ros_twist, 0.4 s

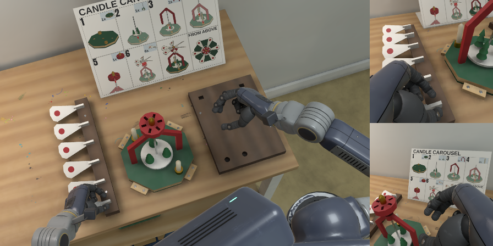R 430 -162 266, 10 67 -74, 99 0 14, 29, tips 15 25 124, 24 69 125, 6 69 125, -10 40 66, -21 39 59. L 402 181 33, -1 -56 -83, -100 1 0, 8, tips 15 -31 124, 16 -63 125, 6 -44 75, -10 -40 66, -21 -39 60. Base. Camera -37 88 1307, 42 -14 -90, -32 -95 -1

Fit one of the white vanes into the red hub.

right_twist: {linear: {x: 0.000, y: 0.000, z: 0.000}, angular: {x: 0.00, y: 0.00, z: 0.00}}
right_gripper: {position: 0.030}
right_thumb: {thumb_x: 0.000, thumb_y: 0.000, thumb_z: 0.000}
right_index: {index_x: 0.000, index_y: 0.000, index_z: 0.000}
right_middle: {middle_x: 0.000, middle_y: 0.000, middle_z: 0.000}
right_ring: {ring_x: 0.000, ring_y: 0.000, ring_z: 0.000}
right_little: {little_x: 0.000, little_y: 0.000, little_z: 0.000}
left_twist: {linear: {x: 0.001, y: -0.003, z: -0.031}, angular: {x: 0.00, y: 0.00, z: 0.00}}
left_gripper: {position: 0.008}
left_thumb: {thumb_x: 0.000, thumb_y: 0.000, thumb_z: 0.000}
left_index: {index_x: 0.000, index_y: 0.000, index_z: 0.000}
left_middle: {middle_x: 0.000, middle_y: 0.000, middle_z: 0.000}
left_ring: {ring_x: 0.000, ring_y: 0.000, ring_z: 0.000}
left_little: {little_x: 0.000, little_y: 0.000, little_z: 0.000}
cmd_vel: {linear: {x: 0.000, y: 0.000}, angular: {z: 0.000}}
